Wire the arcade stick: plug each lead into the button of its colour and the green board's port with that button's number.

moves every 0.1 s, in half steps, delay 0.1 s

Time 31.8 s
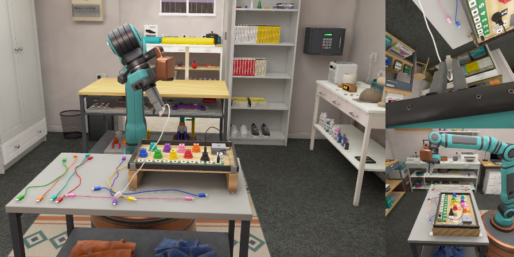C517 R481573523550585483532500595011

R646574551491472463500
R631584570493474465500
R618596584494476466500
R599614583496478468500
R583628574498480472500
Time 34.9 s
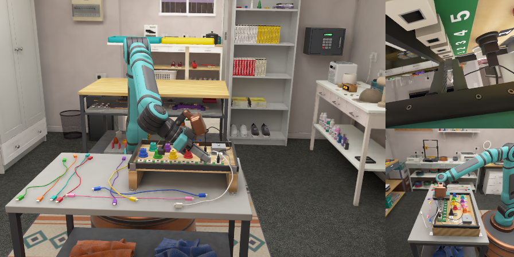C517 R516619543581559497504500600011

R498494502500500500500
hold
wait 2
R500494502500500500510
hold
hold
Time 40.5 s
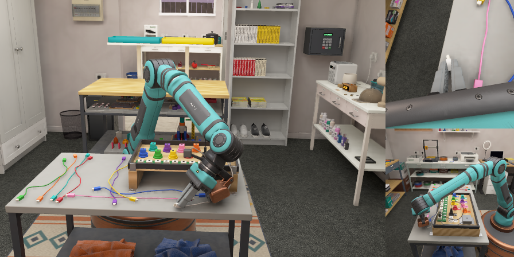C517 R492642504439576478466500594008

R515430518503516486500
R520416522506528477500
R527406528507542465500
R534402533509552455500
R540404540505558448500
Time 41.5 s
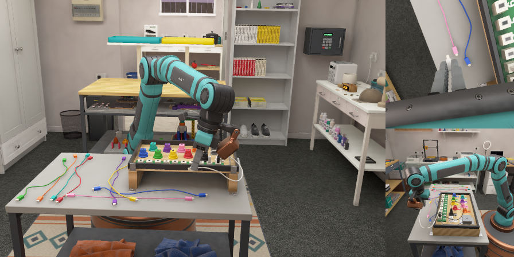C517 R504614515476597503519501598008

R553446553476564446500
R554450556472564449500
R553452559467566451500
R551454561465566453500
R547456565461564457500
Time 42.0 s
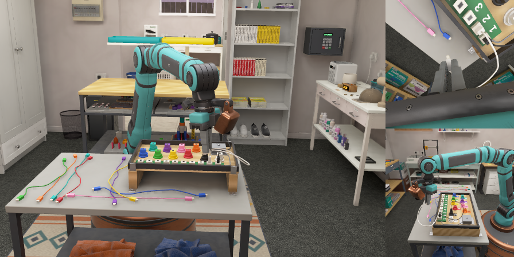C517 R513605524508599493555501583008

R542460569457564461500
R539464578452564466500
R534468583451564471500
R525478586452560475500
R517486586454556480500
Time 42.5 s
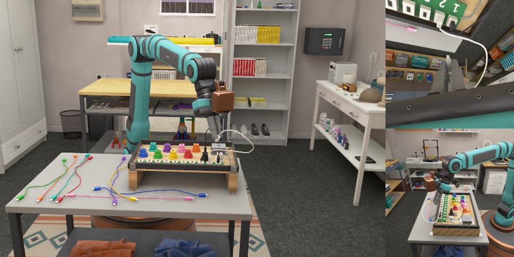C517 R523597538523587455588501547008

R510504583456550486500
R509526575459546490500
R508546564461544492500
R507562550462540495500
R503572535466536496500
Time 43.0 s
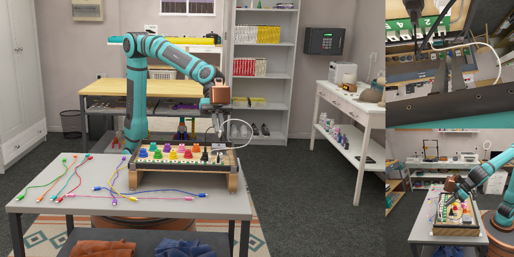C517 R526600553509567426599501513008

R502566522474526498500
R500554512
R500534506
R498516504
hold
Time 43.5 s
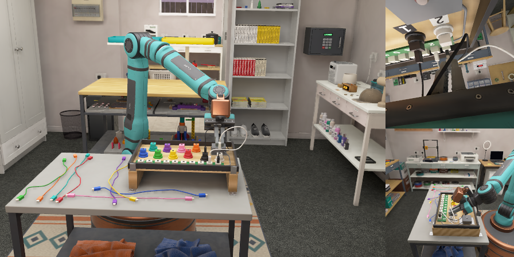C517 R526612557497554416600500497008

hold
hold
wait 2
R500498506492502500500
R502498512486502501500
R503498516480500501500
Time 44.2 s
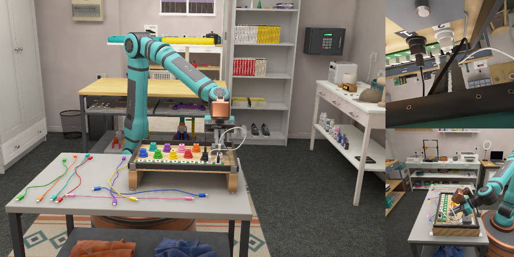C517 R526613558497553415600500496008

R505498518478500501500
R503502514
R502506508490500500500
R500512504
R498514502
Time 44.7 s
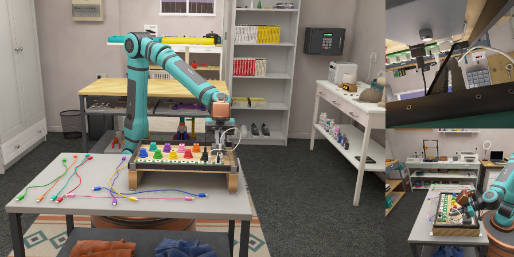C517 R527614560496543410600500496008

R500514502
R498512502
R500510502
hold
R500504500498500500500
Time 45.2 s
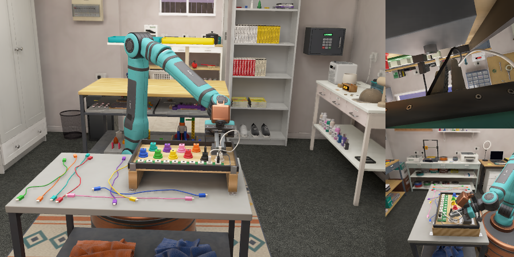C517 R527616560497544410600500496008

hold
hold
hold
hold
R498506498
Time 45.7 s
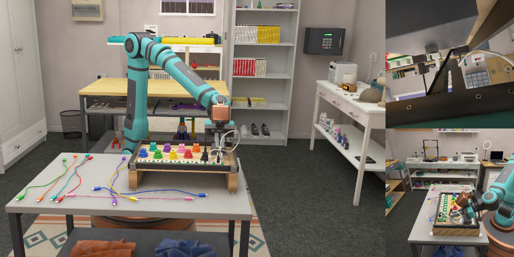C517 R527616560497545411600500497008

R498510498
R498514496496504500500
R498518496498502500500
R500518496
R498514496
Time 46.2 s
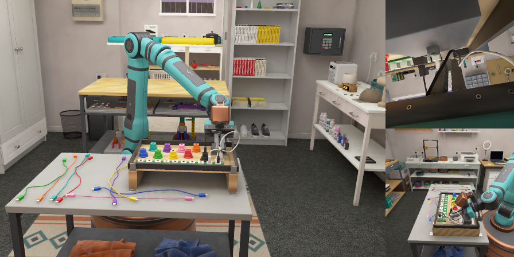C517 R527617560498547412600500498008

R500506498492504502500
R498498500
R498494500
hold
hold
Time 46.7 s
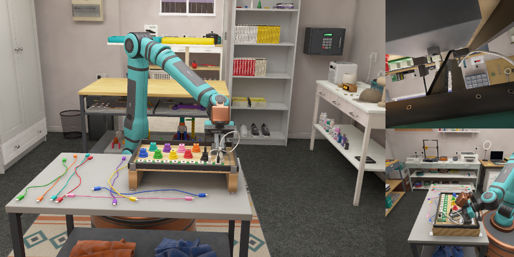C517 R527617560498547412600500498008

hold
hold
hold
R500496500494502500510
hold
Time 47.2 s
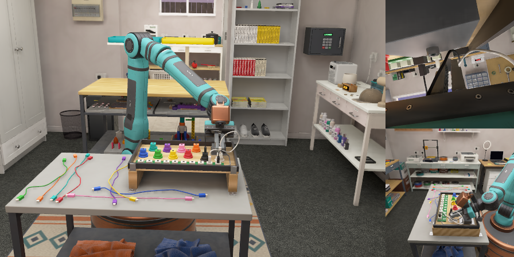C517 R527617560498546411600500498009

R498496500
R496480506
R492460512
R475434525500500500500
R451418536508498500500
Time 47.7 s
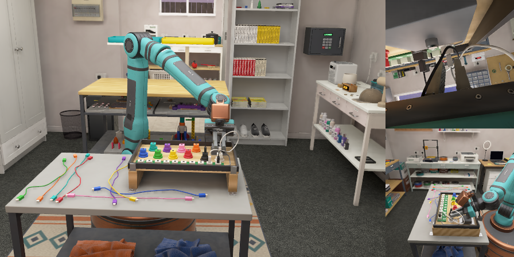C517 R527614561497544410600500497018

R416416545520496499500
R382426550530492499503
R357444550540490499500
R343462547546488499500
R338478545550486502500
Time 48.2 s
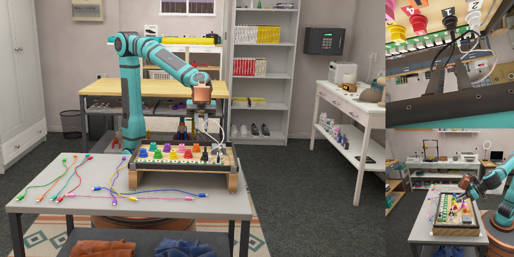C517 R507600569500559419600500500021

R340488543554484502500
R341496542558482504500
R342500542560482505500
R345504541562482506500
R347508542564482508500
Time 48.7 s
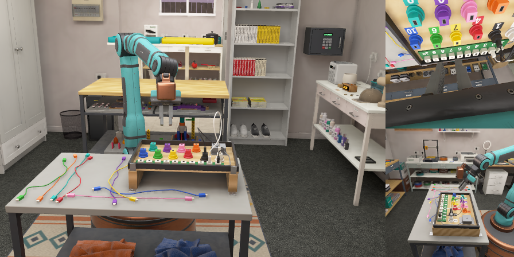C517 R475599576506584447599500511021

R346512542563482510500
R346516542565482511500
R345518542564484515500
R344522545564484517500
R343524545564484518500
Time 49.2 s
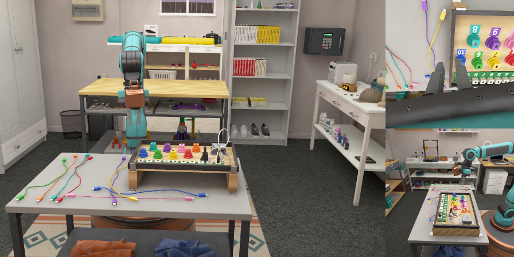C517 R444602584503599487597500523021

R343528546563484520500
R343530547561484520500
R342536548558484521500
R342542549556484522500
R342552548552486522500
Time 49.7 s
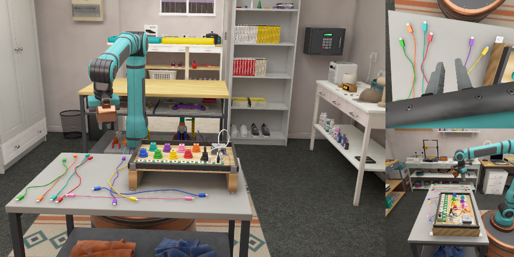C517 R414608593491596526594499533021

R355564543546488521500
R369572540540488520500
R399578531533490515500
R428578522525492513500
R456566511
